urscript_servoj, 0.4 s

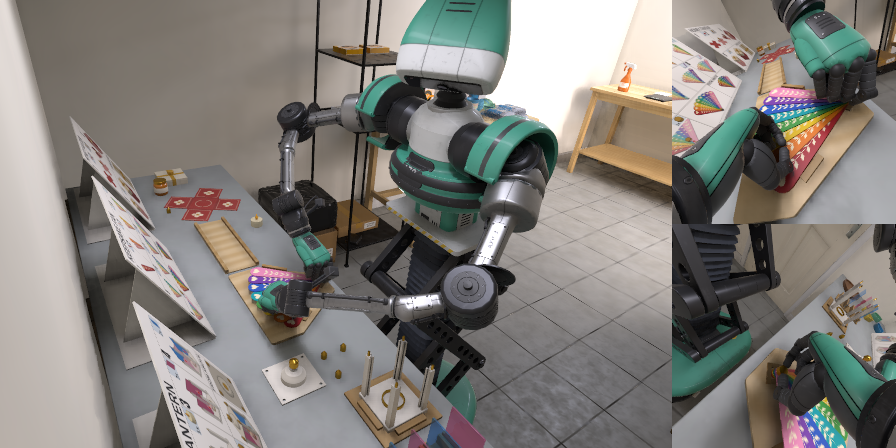R joints 68 58 -97 118 95 -48 -59, 305 -97 24, 1 -2 -100, -29 96 -2, 3, tips 17 34 105, 18 59 107, 7 45 63, -10 43 56, -22 42 51. L joints 56 30 -77 80 106 -50 -46, 421 -34 11, -27 -22 -94, -19 97 -17, 0, tips 18 -38 106, 19 -56 108, 6 -43 74, -10 -40 66, -21 -39 60. Torso joints 281. Base. Camera 799 743 747, -47 -73 -49, -86 51 6
servoj([1.1919, 1.0194, -1.6869, 2.0528, 1.6522, -0.8336, -1.0278]) # right
rq_move(247) # right
set_thumb([0.017, 0.034, 0.105]) # right
set_index([0.018, 0.059, 0.107]) # right
set_middle([0.007, 0.045, 0.063]) # right
set_ring([-0.010, 0.043, 0.056]) # right
set_little([-0.022, 0.042, 0.051]) # right
servoj([0.9806, 0.5152, -1.3488, 1.4008, 1.8423, -0.8652, -0.8112]) # left
rq_move(255) # left
set_thumb([0.018, -0.038, 0.106]) # left
set_index([0.019, -0.056, 0.108]) # left
set_middle([0.006, -0.043, 0.074]) # left
set_ring([-0.010, -0.040, 0.066]) # left
set_little([-0.021, -0.039, 0.060]) # left
set_torso([0.281])
set_base([0.000, 0.000, 0.0000])

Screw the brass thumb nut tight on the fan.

servoj([0.9655, 1.1698, -1.6093, 2.3038, 0.7035, -0.6567, 0.3002]) # right
rq_move(255) # right
set_thumb([0.021, 0.046, 0.099]) # right
set_index([0.021, 0.045, 0.099]) # right
set_ring([-0.011, 0.042, 0.056]) # right
set_little([-0.021, 0.042, 0.051]) # right
servoj([0.9752, 0.5158, -1.3476, 1.3965, 1.8448, -0.8659, -0.8202]) # left
rq_move(253) # left
set_thumb([0.017, -0.034, 0.108]) # left
set_index([0.018, -0.056, 0.108]) # left
set_middle([0.006, -0.043, 0.073]) # left
set_ring([-0.010, -0.041, 0.066]) # left
set_little([-0.020, -0.039, 0.059]) # left
set_base([0.000, 0.000, 0.0002])
